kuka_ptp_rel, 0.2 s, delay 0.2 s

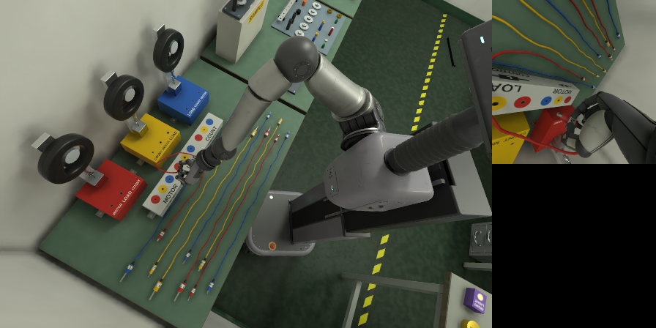R joints 126 6 20 106 6 22 -126, 575 -48 142, 80 -31 -51, 5 89 -46, 2, tips 14 28 90, 16 47 91, 5 38 52, -8 36 47. Torso joints 814. Base. Camera 474 205 891, -15 -36 -92, -99 -2 17

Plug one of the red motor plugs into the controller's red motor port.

PTP_REL {A1 -5.83, A2 4.88, A3 7.33, A4 -4.49, A5 -6.71, A6 -1.09, A7 3.36}
GRIP(0.0)
